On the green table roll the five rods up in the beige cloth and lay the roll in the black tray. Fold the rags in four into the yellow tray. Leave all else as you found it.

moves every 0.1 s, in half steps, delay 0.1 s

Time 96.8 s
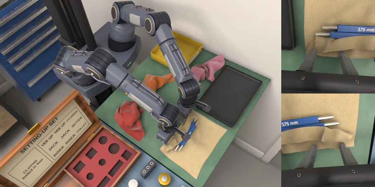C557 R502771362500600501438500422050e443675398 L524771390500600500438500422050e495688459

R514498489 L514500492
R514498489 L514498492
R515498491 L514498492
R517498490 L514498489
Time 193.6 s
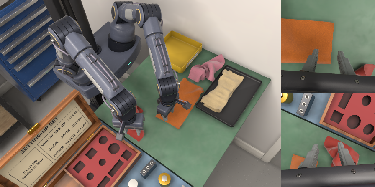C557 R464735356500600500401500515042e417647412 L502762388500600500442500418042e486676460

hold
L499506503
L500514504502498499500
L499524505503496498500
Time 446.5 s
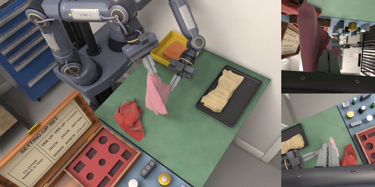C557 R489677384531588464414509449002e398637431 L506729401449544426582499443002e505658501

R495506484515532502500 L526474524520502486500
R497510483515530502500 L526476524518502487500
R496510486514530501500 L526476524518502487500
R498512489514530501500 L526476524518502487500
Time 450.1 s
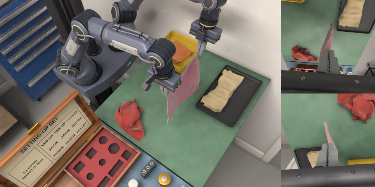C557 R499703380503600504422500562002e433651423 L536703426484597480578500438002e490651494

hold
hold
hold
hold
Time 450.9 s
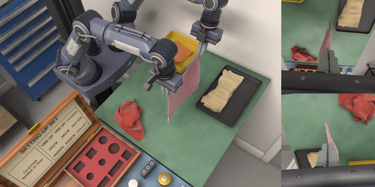C557 R501704380502600502421500562002e434652423 L538705425484597480578500438002e491652493

R524532486486500511500 L523532488
R517534490488500507500 L518534491
R503538501491500505500e522512517 L504536500
R487538510495500503500e505496523 L489536509
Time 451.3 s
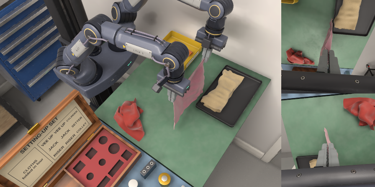C557 R505712377495600493421500562002e442658425 L542713423484597480578501438002e495656489

R475532517497500502500e488482523 L476532519
R467530522 L468530524
R466530525 L467528527
R466530525 L467530527
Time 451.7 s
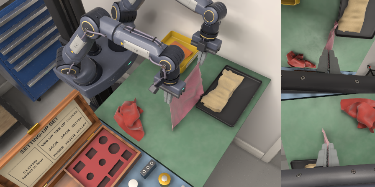C557 R500719381494599491421500562002e438653430 L537719427484597480578500438002e492651494

R466532525 L467532527
R466532525 L467532527
R468532524 L469532526
R468534524 L469534526
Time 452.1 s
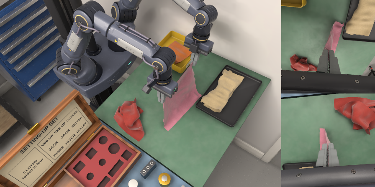C557 R494726386494599492421500562002e433649433 L530726432484597480578500438002e489648499

R467536522 L468534524
R468536524 L468534524
R470534523 L471534525
R468534524 L471536525
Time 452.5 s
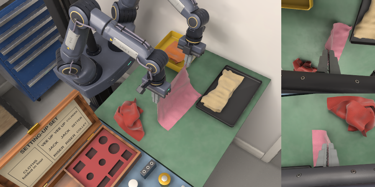C557 R488733390494599491421500562002e431647435 L525733436484597480578500438002e487646502

R468534524 L471534525
R468536524 L468534524
R468534524 L468534524
R468532524 L468532524
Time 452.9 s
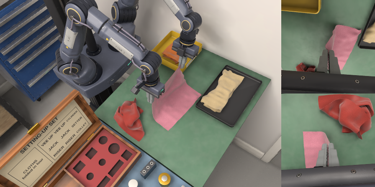C557 R482740395494599491421500562002e428645437 L519741441484597480578500438002e486644505

R468528524 L469528526
R470526523 L471524525
R475520517 L476518519
R483512510 L482512513
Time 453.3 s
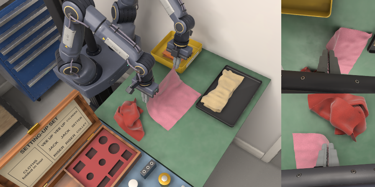C557 R476747400494599491421500562002e425643439 L513747446484597480578500438002e484643508

R490506506
hold
hold
hold
hold
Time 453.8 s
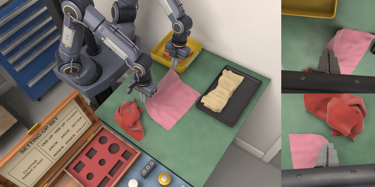C557 R475748401494599492421500562002e425643439 L512748447484597480578500438002e484643508

R501500497500502500500 L503500498
R506500494501504502500 L510502494501502502500
R513502490502506503500 L519502489502506503500
R518504487503506505500 L526504482502508503500
R521508485505506504500 L531506479505508504500
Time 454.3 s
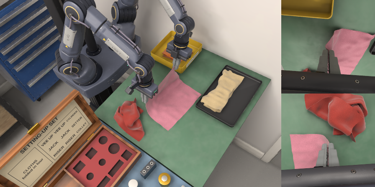C557 R477748400492599493423499563002e427644439 L514748445482597481577502436002e486644506

R523508484506506506500 L533508478505508504500
R524510481504506507500 L532508476505508504500
R525512480504506507500 L532512476504506507500
R526518477506504506500 L531516474504504507500
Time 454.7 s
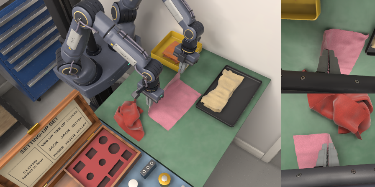C557 R482750396487599497426493567002e436650435 L522750440478596486573507432002e493651496

R525520476506502506500 L529520475506504506500
R527522475506502506500 L528522474506502506500
R527524475506502506500 L527522475506502506500
R525526476506502506500 L525524476506502506500
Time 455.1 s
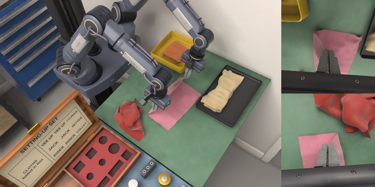C557 R488754391483599502428487568002e444658429 L528755434473596490571513431002e498659488

R523526477507500508500 L524526478506504506500
R522528478507500508500 L523530479506502506500
R520532479504500507500 L523530479506502506500
R519532481504502507500 L521530480506502506500
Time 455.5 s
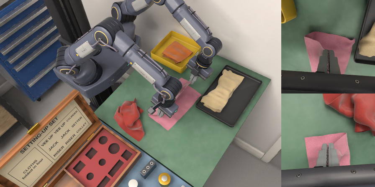C557 R493759387479598506429480567002e450665425 L533760430469595495569519430002e502666483

R518528484506502506500 L518528484504502507500
R513520487505500504500 L513522490503502505500
R506512491 L508512493
R501506497501500502500 L503504498
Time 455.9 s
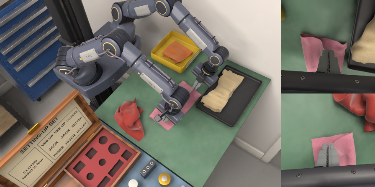C557 R497765383475596510430475567002e455674420 L537766426464593498567524430002e507676477

hold
hold
hold
hold
R499500498 L500500500501500502500
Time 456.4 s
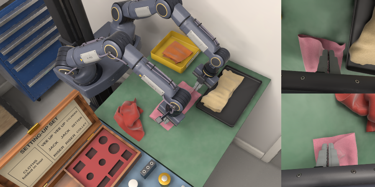C557 R497766383474596510430474567002e456675419 L537766426464593499567524430002e507677477

R502504496 L502504499
R504508495501502502500 L503508498503502501500
R506512494502502503500 L503512498503502501500
R506514491 L504514495502502503500
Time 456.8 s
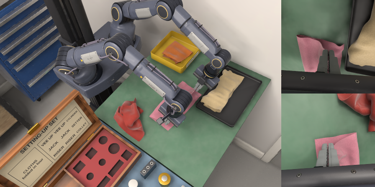C557 R499768382473596511431473567002e457678418 L538768425464593500566526430002e508680475

R508516490502502503500 L507516496502502503500
R509516492 L507514496502502503500
R508514493504502502500 L505514497504502502500
R506510494 L503510498
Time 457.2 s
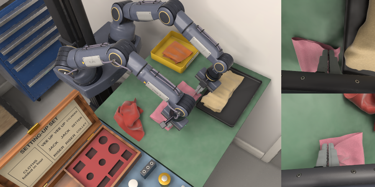C557 R501771380471595513432470568002e459684415 L540771424461592502565529429002e510686473

R502506496501500502500 L502506499501502502500
hold
hold
hold
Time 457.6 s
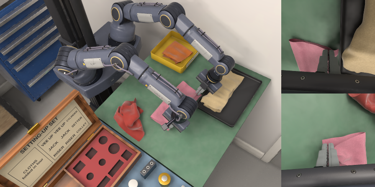C557 R501772379471595514433470567002e460686414 L540772424460592503564530429002e511689472

hold
R497498499500500500510 L498498501500500500510
R497498499500500500505 L498498501500500500505
R497498499500500500507
L498498504
L498496504500500500497
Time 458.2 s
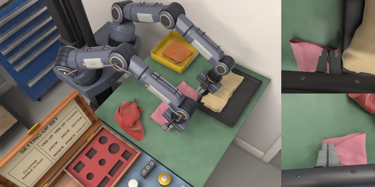C557 R501772379471595514433470567004e460686414 L540772424460592503564530429004e511689472

hold
R498498501500500500504 L498498501500500500508
hold
hold
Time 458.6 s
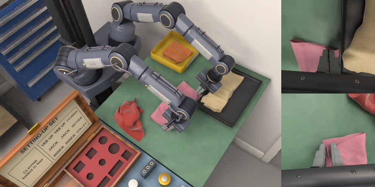C557 R501772379471595514433469567012e460686414 L540772424460592503564530429002e511688473

hold
R498498501500500500504
L497496502
R497496499499500498503 L497494502499500498506
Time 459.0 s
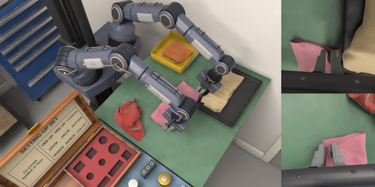C557 R501772379471595514433469567016e460686414 L540772424460592503564530429010e511688473

R496490498498498497500 L499486503497502495500
R496480498498494492504 L501478502495504491503
R496470498496490486500 L504466502492506486500
R495460496496488481503 L505456501490508483503
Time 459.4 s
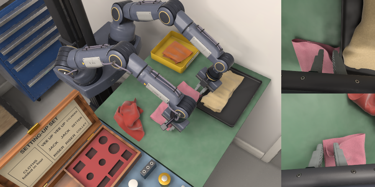C557 R501770378474596512430473566023e459684415 L541769424464593502564526427019e510685474

R494456494495486480500 L505450501489508481500
R494456494494486478500 L507448500489508481500
R494458494495486480500 L508452502489508481500
R495460496496488481504 L507456503490506483504
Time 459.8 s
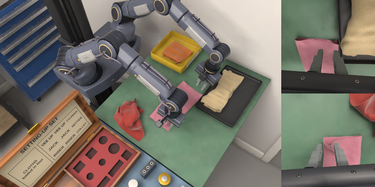C557 R500761377487599506421486560026e452671417 L542760424476597496562511422022e505673478

R497468495496490486500 L504466502492506486500
R498478497497494490500 L501476502495504491500
R499490498 L500488500498502497500
R498496501499500498500
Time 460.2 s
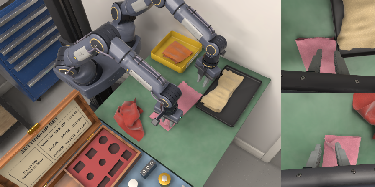C557 R500756376496600503417495555030e446664418 L543754424484598491559502420026e502666482

hold
hold
R492490491500496500500 L497500502499504498500
R487482478499492498500 L495502503499510498500
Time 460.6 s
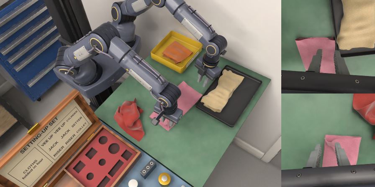C557 R500756376496600503416495555030e446663418 L543753424484598491559502419026e501666482

R476468461498488497500 L493502504498520497500
R468458447498482497500 L491504505498526497504
R462448437498478497500 L490506506497532495500
R460448433498478497500 L490508506497532495500
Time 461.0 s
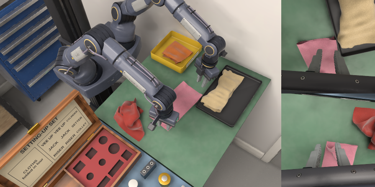C557 R495749367498600502411497546030e442661415 L542754425485599492547500412026e501665482

R460448433498478497500 L490510506497534495500
R458452430498478497500 L491510505498534497503
R456458426499476498500 L491508505498534497500
R455466425499476498500 L490508506497534495500
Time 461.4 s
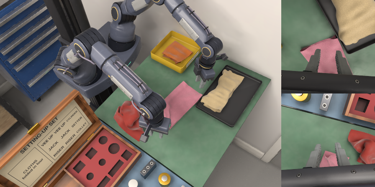C557 R487739353500600500405500531030e435659408 L541757426487599493524497403033e502665483

R455474429498478501500 L490508506497534495500
R459478436498482501500 L490508506497534495503
R471486457500488500500 L491506505497532495500
R482492474500492500500 L491508508497532495500
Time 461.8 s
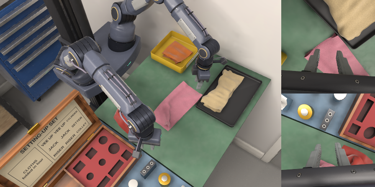C557 R478734338500600500401500517030e430661400 L539759427489599494500494400036e502664485

L491508508497534495500
R497496499 L490508506498534497504
L490508506498534497500
L491508508497534495500
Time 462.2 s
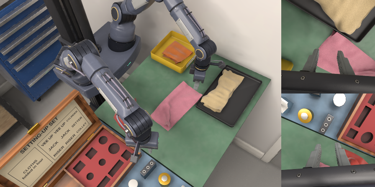C557 R477733336500600500401500514030e430662398 L537761428491599495473493404040e502663486

L491508508495532496500
L492508507497534495500
L491508505497532495500
L489508504497534495500
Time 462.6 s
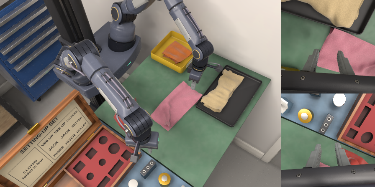C557 R477733336500600500401500515030e430662398 L536762429492600495454492412040e503663488

L490508506498532497500
L491510505498530497505
L491518505498522497500
L493524504498516497500
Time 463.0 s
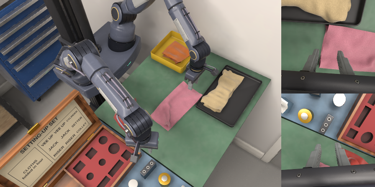C557 R477733336500600500401500515030e430662398 L534765429494600494435492424040e503663489

L495530503
L495532503
L497530502
L497526502
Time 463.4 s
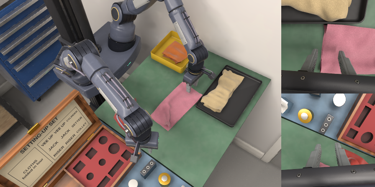C557 R477733336500600500401500515030e430662398 L533771430495600494431492428045e505665488

L498520501
L499514503
L499508503
L499506503
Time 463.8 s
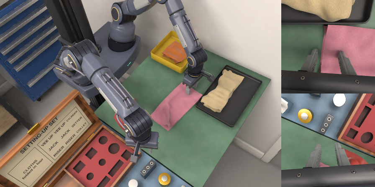C557 R477733336500600500401500515030e430662398 L533775430495600494431492428045e506667486

hold
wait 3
R501498502
hold
hold
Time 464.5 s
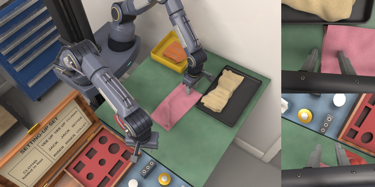C557 R477733336500600500401500515030e430663398 L533775430495600495431493428045e506667486

hold
R499498503 L498504501498500501496
hold
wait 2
L497504499498500501495
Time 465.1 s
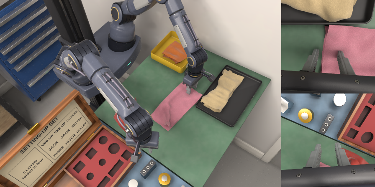C557 R477733336500600500401500515030e430663398 L533775430495600494431493428041e506667486

hold
hold
hold
L495504499498500501495
hold
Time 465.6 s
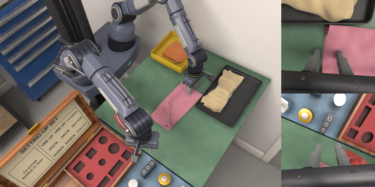C557 R477733336500600500401500515030e430663398 L533775430495600495432493427037e506667486

hold
hold
L495504499499500503494
hold
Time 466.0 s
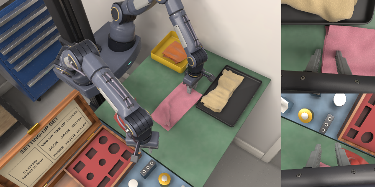C557 R477733336500600500401500515030e430662398 L533775430495600495432493427027e506667486

hold
hold
L495504499498500501494
hold
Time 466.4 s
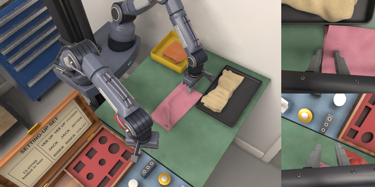C557 R477733336500600500401500515030e430662398 L533775430495600495432493427022e506667486

hold
hold
L496502498498500501495
hold
hold
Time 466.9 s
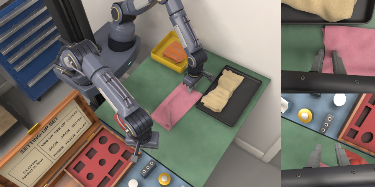C557 R477733336500600500401500515030e430662398 L533775430495600495432493427018e506667486

hold
L498502501500500500494
hold
hold
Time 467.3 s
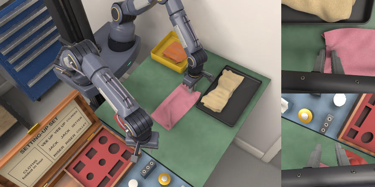C557 R477733336500600500401500515030e430662398 L533775429495600494432492427013e506667486

hold
L499504503500500500497
L499504503500500500505
L498504504500500500509
hold
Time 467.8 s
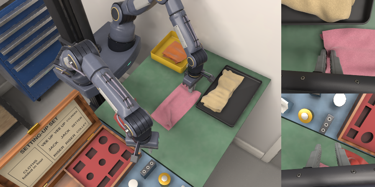C557 R477733336500600500401500515030e430662398 L533775429495600494432492428009e506667486

L500504504500500500497
hold
hold
hold
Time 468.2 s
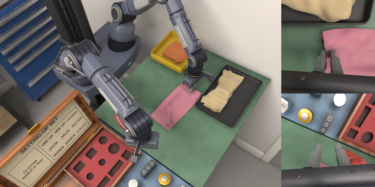C557 R477733336500600500401500515030e430662398 L533775429495600494431492428007e506667486

hold
L498504504
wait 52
L499502503
L499498503
L499494503502500499500
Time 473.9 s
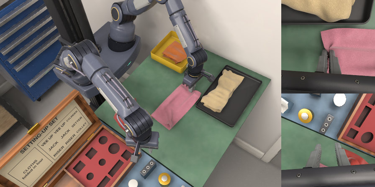C557 R477733336500600500401500515030e430662398 L533775429495600494432492428004e506667486

L497488502
L496482500502500499500
L495476499503500498500
L495474496504500495500
